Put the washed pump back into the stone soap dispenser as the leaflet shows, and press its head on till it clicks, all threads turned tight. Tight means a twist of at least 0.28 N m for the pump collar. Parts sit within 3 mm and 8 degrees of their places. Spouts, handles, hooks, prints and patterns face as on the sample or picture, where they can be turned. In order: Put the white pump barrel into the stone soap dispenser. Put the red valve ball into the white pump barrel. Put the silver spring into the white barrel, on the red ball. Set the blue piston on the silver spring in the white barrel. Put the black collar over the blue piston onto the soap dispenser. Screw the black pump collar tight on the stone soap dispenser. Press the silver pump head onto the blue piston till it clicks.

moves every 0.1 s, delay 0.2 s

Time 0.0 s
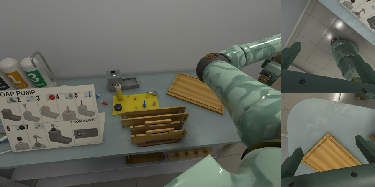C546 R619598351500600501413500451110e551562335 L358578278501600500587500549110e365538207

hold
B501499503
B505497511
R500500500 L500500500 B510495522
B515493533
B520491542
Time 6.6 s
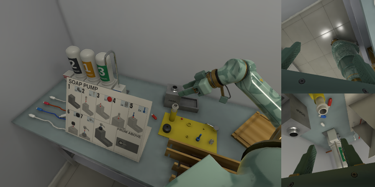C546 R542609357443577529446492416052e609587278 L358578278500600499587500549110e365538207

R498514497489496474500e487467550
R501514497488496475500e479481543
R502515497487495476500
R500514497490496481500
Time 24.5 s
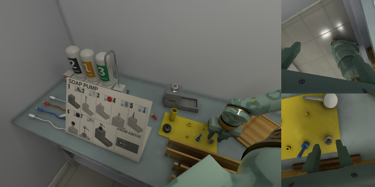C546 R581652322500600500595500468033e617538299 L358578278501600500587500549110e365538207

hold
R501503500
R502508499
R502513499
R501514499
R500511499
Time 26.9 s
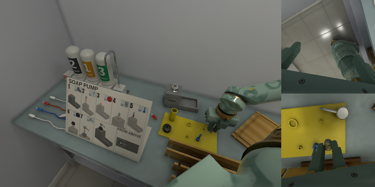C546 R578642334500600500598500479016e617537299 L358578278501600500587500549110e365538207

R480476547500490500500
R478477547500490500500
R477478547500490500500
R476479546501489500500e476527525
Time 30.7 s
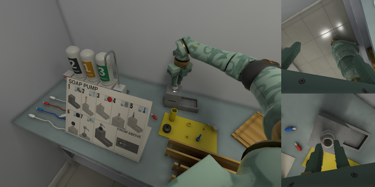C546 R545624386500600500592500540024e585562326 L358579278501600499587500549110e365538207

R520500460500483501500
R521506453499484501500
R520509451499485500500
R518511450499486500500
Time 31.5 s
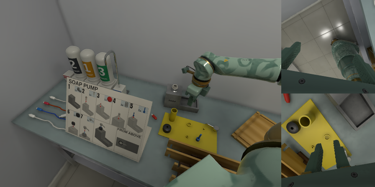C546 R559629351500600500567500574024e611548306 L358579278501600499587500549110e365538207

R514519452499488500500
R512522457499488500500
R510524465499489500500
R506522478500493501500
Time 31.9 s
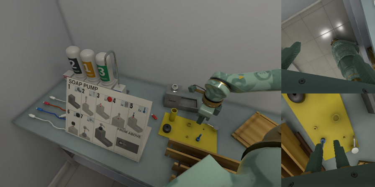C546 R565637332500600500553500585024e616540300 L358579278501600500587500549110e365538207

R503516490500497500500
R501509497
hold
hold
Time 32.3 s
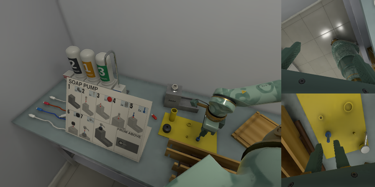C546 R567644325500600500548500588024e616542300 L358579278501600499587500549110e365538207

hold
hold
hold
R500499501
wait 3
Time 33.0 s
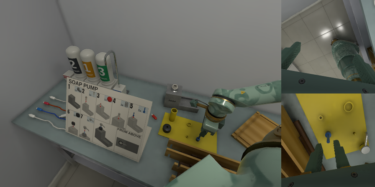C546 R567644326500600500548500588024e616542300 L358579278501600499587500549110e365538207

R501505500
R501511500
R501518499
R500520499
R500516500
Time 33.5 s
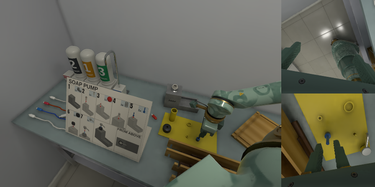C546 R567648326500600500548500588024e615545301 L358579278501600500587500549110e365538207

R500509500
hold
hold
R500500500
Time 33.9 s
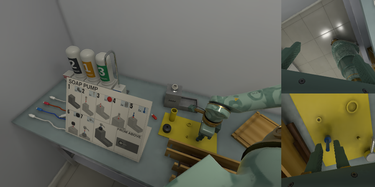C546 R567653326500600500548500588024e614548302 L358579278501600499587500549110e365538207

R500500500500500500476
hold
hold
hold
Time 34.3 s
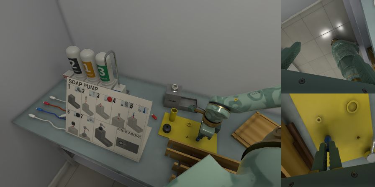C546 R567653326500600500548500588006e614548302 L358579278501600499587500549110e365538207

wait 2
R500493500
R500484501
R497471508500498501500
R494462517500495500500
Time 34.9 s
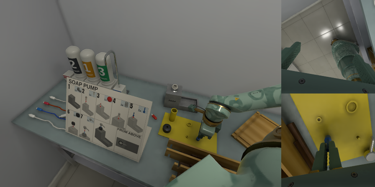C546 R567650326500600500548500588006e615546302 L358579278501600499587500549110e365538207

R489459528500494500500
R486461536500494500500
R484465542500494500500
R483469545500493500500
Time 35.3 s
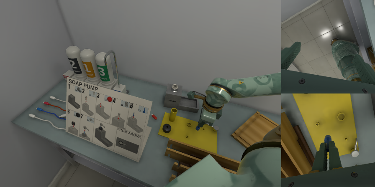C546 R563634337500600500541500591006e615542302 L358579278501600500587500549110e365538207

R483472547500493500500
R482474548501493500500
R482477549501494500500
R481479549501493500500e470516529
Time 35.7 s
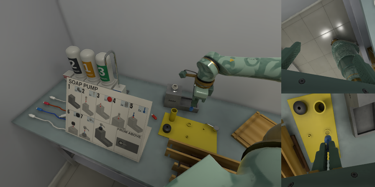C546 R557623353499600500533501594006e611548306 L358579278501600499587500549110e365538207

R481481551501493499500
R481484551501492499500
R483491545501493500500
R487497537501493500500
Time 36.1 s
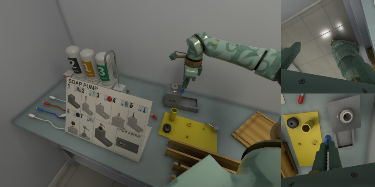C546 R548613377499600500522500598006e595556321 L358578278500600500587500549110e365538207

R493505523501495499500
R497509509
R500508502
hold
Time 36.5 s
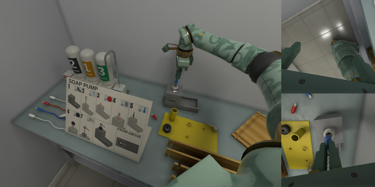C546 R544614387499600500515500599006e585557327 L358578278501600499587500549110e365538207

R501501500
hold
hold
hold
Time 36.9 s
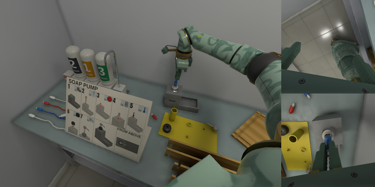C546 R544615388499600501515500599006e585557327 L358578278501600499587500549110e365538207

R501500498
hold
hold
R500499500
hold
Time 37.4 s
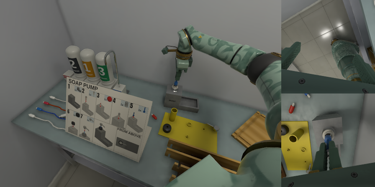C546 R544615387500600501515500599006e585557327 L358578278501600499587500549110e365538207

hold
R500502500
R500504500
R500506500
R500506500
R500507500
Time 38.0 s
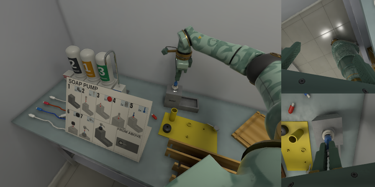C546 R544617387500600500515500599006e585558327 L358578278501600499587500549110e365538207

R500506500
R500504499
hold
hold
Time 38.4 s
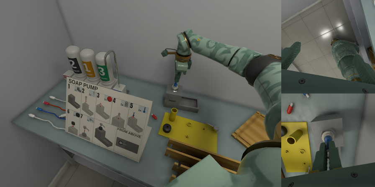C546 R544619388500600501515500599006e584559327 L358578278501600500587500549110e365538207

hold
R500503500
R500505500
R500508500
R500509500
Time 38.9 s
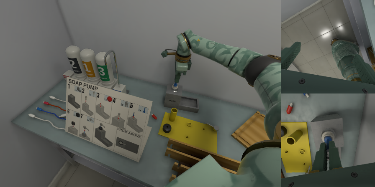C546 R544620388500600501515499599006e584559327 L358578278501600500587500549110e365538207

R500509500
R500507499
R501506499
hold
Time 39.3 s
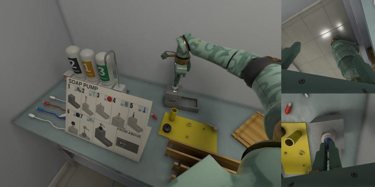C546 R544622388500600501515499599006e584560327 L358578278501600500587500549110e365538207

R501504500
R500503500
R500502500
R500501500
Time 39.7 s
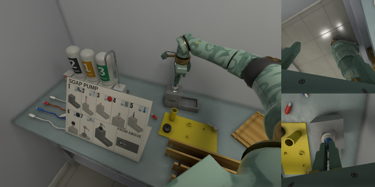C546 R544622388500600501515499599006e584560327 L358578278501600500587500549110e365538207

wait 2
R501500499500500501510
R501500499500500501509
R501500500
R500500500
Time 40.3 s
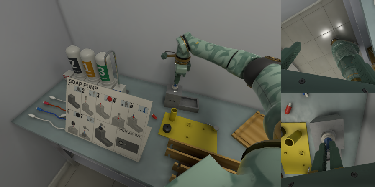C546 R544622387499600500515500599016e584560326 L358578278501600499587500549110e365538207

R500496500
R500490500
R500485499501498500500
R499483497500495500500
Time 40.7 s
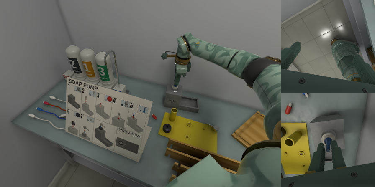C546 R544621387499600500515500599015e584560327 L358578278501600499587500549110e365538207

R497485491500489500540
R496489482500481499540
R494494474500475499528
R492497469500473500500
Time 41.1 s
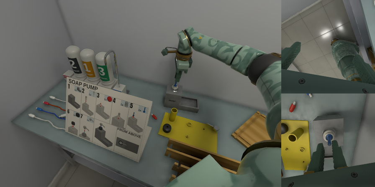C546 R543615385499600501504499600048e588557325 L358578278501600499587500549110e365538207

R490501465499472500500
R490503463499473500500
R490506462499473500500
R490507462499473500500
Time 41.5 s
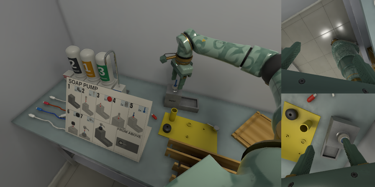C546 R540615372499600501465499594060e594555322 L358578278501600499587500549110e365538207

R489510461499472500500
R489512462500473500500
R490516464500473500500
R491519466499473500500
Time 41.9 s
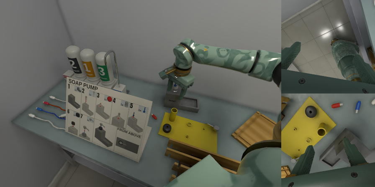C546 R536617358499600500435499576060e597555319 L358578278501600499587500549110e365538207

R492524470499474500500
R493530476499477500500
R496535484500483500500
R499537493500491500500
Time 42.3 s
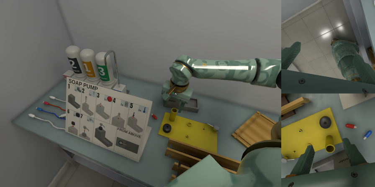C546 R532625344500600500411500546060e599557318 L358578278501600499587500549110e365538207

R500537498
R500536500
R500531500
R501524500
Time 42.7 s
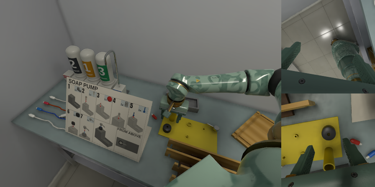C546 R531643340500600500405500531060e595564318 L358578278501600499587500549110e365538207

R501514500
hold
hold
hold
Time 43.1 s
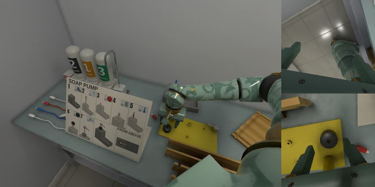C546 R531651340500600500405500532060e594567318 L358578278501600499587500549110e365538207

hold
R500500500
R499500500
hold
R500499500
hold
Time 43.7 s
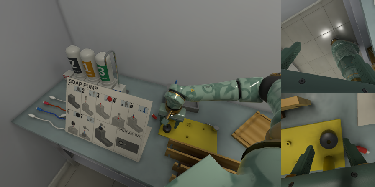C546 R531651340500600500405500531060e594567318 L358578278501600499587500549110e365538207

hold
R500505500
R500511500
R500517500
R500519500
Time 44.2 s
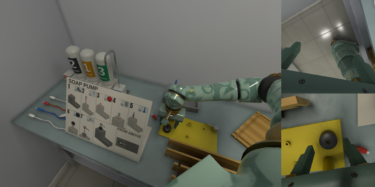C546 R531653340500600500405500531060e594568318 L358578278501600500587500549110e365538207

R500516500
R500509500
hold
R500501499
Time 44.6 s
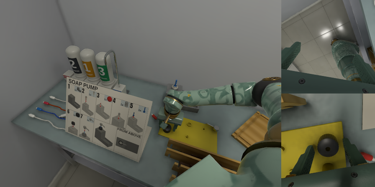C546 R531660340500600500405500531060e591572317 L358578278501600499587500549110e365538207

R500500499500500500474
hold
R500499500
hold
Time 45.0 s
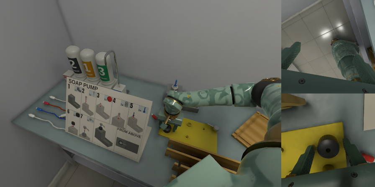C546 R531660340500600500405500531043e591572317 L358578278501600499587500549110e365538207

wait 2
R500493500
R500485500
R501472502500501500500
R502461506
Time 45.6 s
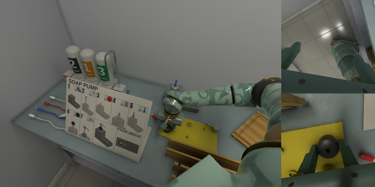C546 R531658340500600500405500531043e592570318 L358578278501600499587500549110e365538207

R503453512500501500500
R505451517500502500500
R508453524500503500500
R509456530
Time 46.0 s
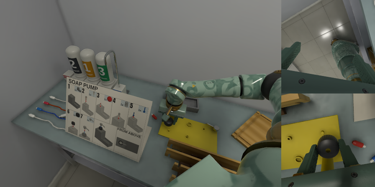C546 R532642344500600500406499533043e596562318 L358578278501600499587500549110e365538207

R510460535499502500500
R511464539500503500500
R512468542500504500500
R513472544500504499500
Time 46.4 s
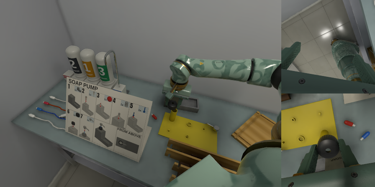C546 R536624357499600500407499536043e596555320 L358578278501600500587500549110e365538207

R514476546500504499500
R514481546501503499500
R512489542501503500500
R510496534501503500500
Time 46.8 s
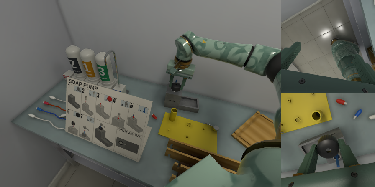C546 R541613375499600499409500541043e591552325 L358578278501600500587500549110e365538207

R506504520
R503509508501501499500
hold
R501503500
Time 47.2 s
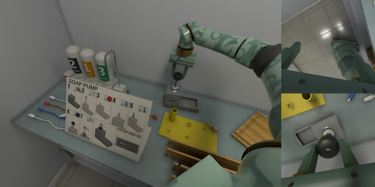C546 R544612387499600499410499544043e585552328 L358578278501600499587500549110e365538207

hold
hold
hold
hold
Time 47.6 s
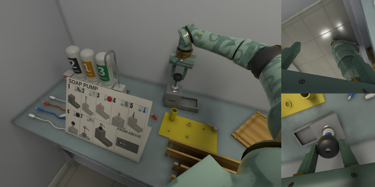C546 R544614388500600500410500545043e585553328 L358578278501600499587500549110e365538207

R499503499
R498508500
R499514500
R500519500
R501522499
